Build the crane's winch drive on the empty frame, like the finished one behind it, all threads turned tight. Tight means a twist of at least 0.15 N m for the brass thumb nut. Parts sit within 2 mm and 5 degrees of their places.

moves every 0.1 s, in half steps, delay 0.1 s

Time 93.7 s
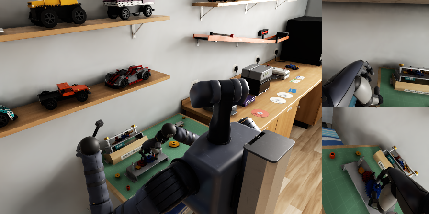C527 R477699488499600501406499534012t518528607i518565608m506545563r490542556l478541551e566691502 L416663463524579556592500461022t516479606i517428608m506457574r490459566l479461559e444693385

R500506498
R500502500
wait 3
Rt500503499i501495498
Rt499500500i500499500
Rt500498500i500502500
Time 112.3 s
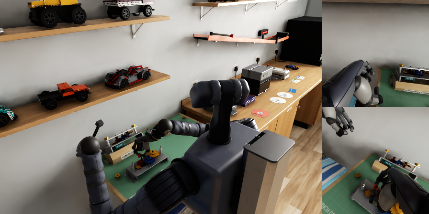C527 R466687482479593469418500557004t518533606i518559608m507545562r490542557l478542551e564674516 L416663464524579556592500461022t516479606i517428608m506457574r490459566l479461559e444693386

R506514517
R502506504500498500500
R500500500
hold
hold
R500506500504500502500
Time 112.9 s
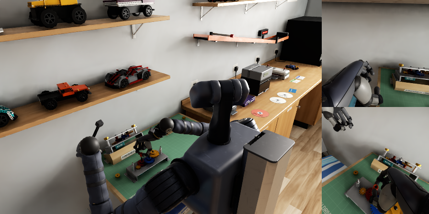C527 R467689484479593468416500554004t518533606i518559608m507545562r490542556l478542551e567674517 L416663463524579556592500461022t516479606i517428608m506457574r490459566l479461559e444693386

R500510500506500505500
R502510500
R502510498
R500510498
R500508500
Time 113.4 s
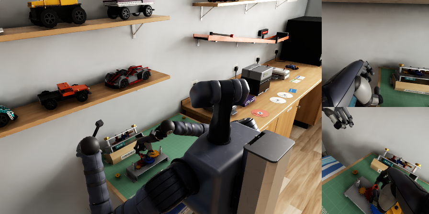C527 R467692484477593471416497554004t518533606i518559608m507545562r490542556l478542551e568676516 L416663463524579556592500461022t516479606i517428608m506457574r490459566l479461559e444693386

R500510500
R500512500
R500516500
R500520500
R500516500
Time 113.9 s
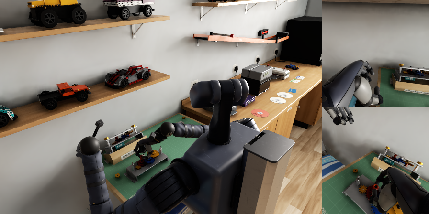C527 R467695484478593471416497554004t518533606i518559608m507545562r490542556l478542551e570677515 L416663463524579556592500461022t516479606i517428608m506457574r490459566l479461559e444693386

R500512500
R500508500
R500506500
R500504500
hold
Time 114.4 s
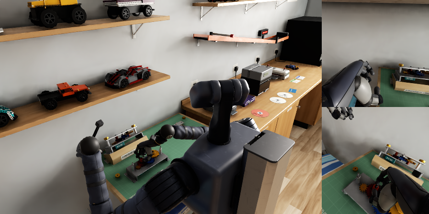C527 R467698484478593471416497554004t518533606i518559608m507545562r490542556l478542551e570678515 L416663463524579556592500461022t516479606i517428608m506457574r490459566l479461559e444693386

hold
Rt499503499i501495498
Rt500501499i501498499
R500498500t500499500i500501500
Rt500497501i499502500
Rt500496500i499504500
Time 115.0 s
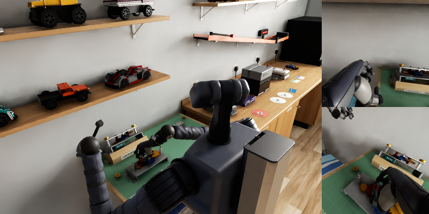C527 R467698484478593471416497554005t518533606i518560608m507545562r490542556l478542551e570678515 L416663463524579556592500461022t516479606i517428608m506457574r490459566l479461559e444693386

Rt500495501i499505500m500500501r500500501
Rt499496500i499507500m500499505r500498503l500500503
Rm500498507r500498506l501498505
Rm500498508r500499504l500499503
Rm500500506r500500503l501498505
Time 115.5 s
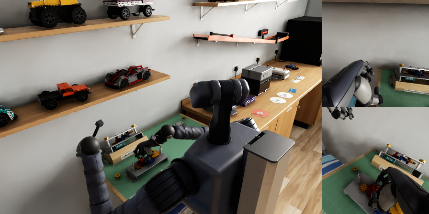C527 R467698484478593471416497554014t517527607i517568608m507543568r490540560l478540555e570678515 L416663463524579556592500461022t516479606i517428608m506457574r490459566l479461559e444693386

R502498500m500501504r500500502
R502492500m500501503
R500484504502498500500r500500502l500500502
R499474514504492498500r500500502
R499470528508484497500
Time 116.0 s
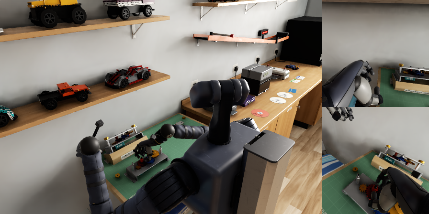C527 R467695484478593471415496553014t517526607i517568608m507544574r490540564l479539559e570676516 L416663463524579556592500461022t516479606i517428608m506457574r490459566l479461559e444693386

R499478546513478495500r500500502
R500488558515472496500
R499492562517468496500
R497494564517470496500
R497498562517470496500
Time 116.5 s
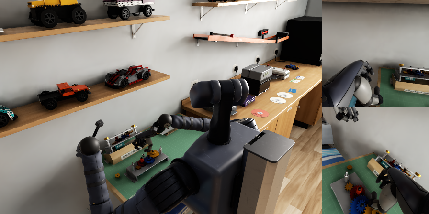C527 R467691499488597480405495530014t517526607i517568608m507544574r490540566l479539560e571667522 L416663463524579556592500461022t516479606i517428608m506457574r490459566l479461559e444693386

R500504556517470494500
R500518542515474496500
R499534528515476496500
R499550512515474496500e496502498
R500556502515472496500
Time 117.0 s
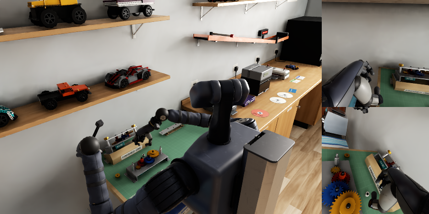C527 R467696511497600492400497503014t517526607i517568608m507544574r490540566l479539560e570664523 L416663463524579556592500461022t516479606i517428608m506457574r490459566l479461559e444693385

R500550498512478497500
R500536498510484497500
R500518498
hold
R500500500
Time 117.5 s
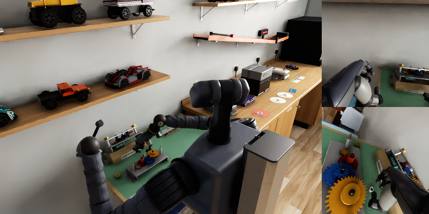C527 R467706511500600500401500488014t517526607i517568608m507544574r490540566l479539560e569666522 L416663463524579556592500461022t516479606i517428608m506457574r490459566l479461559e444693385

hold
R500502500500498500500
R500518500
R500530500
R502530500
R500522500
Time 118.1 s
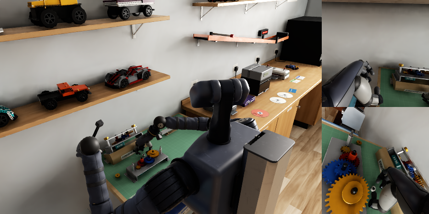C527 R467710512500600500401500487014t517526607i517568608m507544574r490540566l479539560e570668521 L416663463524579556592500461022t516479606i517428608m506457574r490459566l479461559e444693385

hold
hold
R502502500t500501500i500499500
Rt501505500i501495500
hold
R500502500t500504500i500495500
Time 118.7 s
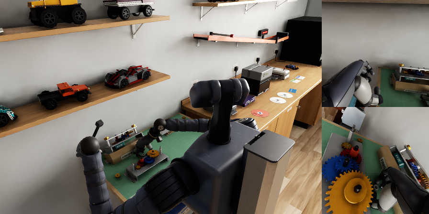C527 R467712512500600500401500487011t518529607i518565608m507544574r490540566l479539560e570668520 L416663463524579556592500461022t516479606i517428608m506457574r490459566l479461559e444693385

Ri500495500
hold
R500502500t500502499i501495500
Rt500501500i500499500
Rt500501499i500498499m500500499r500500499l500500499
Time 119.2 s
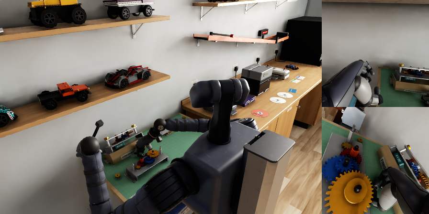C527 R467712512500600500401500487005t517532607i518559608m507544574r490540566l479539560e570668520 L416663463524579556592500461022t516479606i517428608m506457574r490459566l479461559e444693385

Rt501503498i501497498m500500497r500500497l500500497
Rl501500497
R500494500t501504498i501495498m500500497r500500497
R500484500m500500497r500500497l501501498
R500460498500504500500t499503499m500500497l500500498
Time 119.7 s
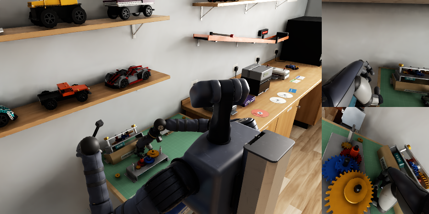C527 R467712512500600500401500487003t518533606i519559607m507544571r491540563l479539557e570668521 L416663463524579556592500461022t516479606i517428608m506457574r490459566l479461559e444693385

R500438498500510500500m500500497r500500497l500500498
R503422490500520500500m500500497r499500497l500500498
R511418477500528500500
R518428460500534500500t500503499m500500497r500501497l500501498
R524448440500536500500e495486506
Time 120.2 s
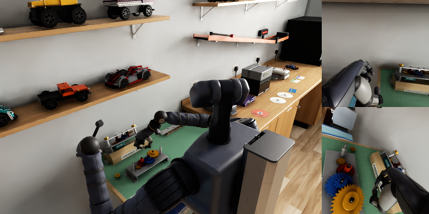C527 R468694508500600500400500504003t518533606i518559608m507544566r490540559l479540554e569662523 L416663463524579556592500461022t516479606i517428608m506457574r490459566l479461559e444693385

R530470429500536500500e490496501
R532490425500534500500m500501498r499501499l500501499e483508494
R527506435498530500500
R519516454498522498500
R511516475498514498500r500502499l500501499
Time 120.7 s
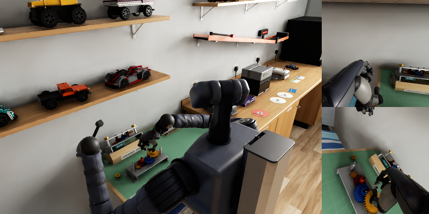C527 R476689490499600500406499535004t518533606i518559608m507545563r490542557l478541552e566664522 L416663463524579556592500461022t516479606i517428608m506457574r490459566l479461559e444693386

hold
R500502498500500500500
hold
R500500500
R500504502
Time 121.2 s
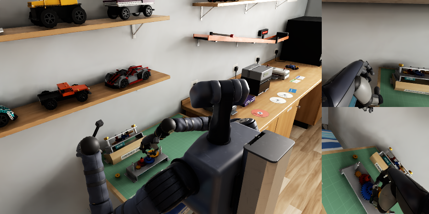C527 R477691488500600500408500538004t518533606i518559608m507545563r490543556l478542551e565665521 L416663463524579556592500461022t516479606i517428608m506457574r490459566l479461559e444693386

R500510502
R500512502
R500510502
R500508500
R500508500
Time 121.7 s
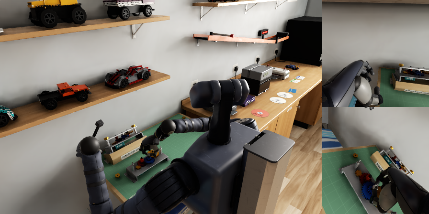C527 R477693488500600500408500538004t518533606i518559608m507545563r490543556l478542551e566666521 L416663463524579556592500461022t516479606i517428608m506457574r490459566l479461559e444693386

R500508500
R500510500
R500512500
R500512500
R500510500
